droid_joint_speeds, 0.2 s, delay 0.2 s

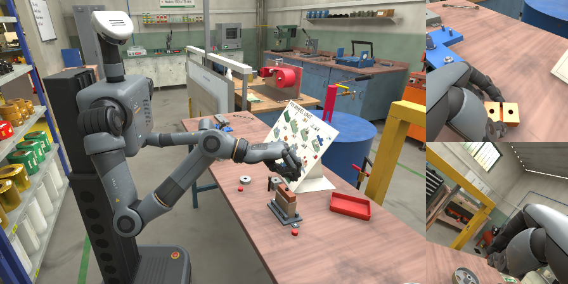R joints 10 21 2 126 -4 -63 24, 608 -339 1117, 63 -14 -77, 75 -16 64, 0, tips 17 41 123, 24 52 125, 6 50 124, -13 42 62. L joints -18 14 -9 118 -22 -66 107, 491 344 838, 58 -22 -79, -21 -97 12, 9, tips 12 -28 122, 25 -64 124, 6 -44 65, -13 -42 57. Torso joints 675. Base. Camera 426 -885 1485, -4 90 -44, 100 3 -3

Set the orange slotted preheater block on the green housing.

[0.01, 0.00, -0.01, 0.00, -0.01, -0.01, 0.00, 1.00, 0.000, 0.000, 0.000, 0.000, 0.000, 0.000, 0.000, 0.000, 0.000, 0.000, 0.000, -0.005, 0.09, 0.30, 0.29, 0.51, 0.66, -0.41, -0.49, 1.00, 0.000, 0.000, 0.000, 0.000, 0.000, 0.000, 0.000, 0.000, 0.000, 0.000, 0.000, 0.000, -0.001, 0.000, 0.000, 0.00]
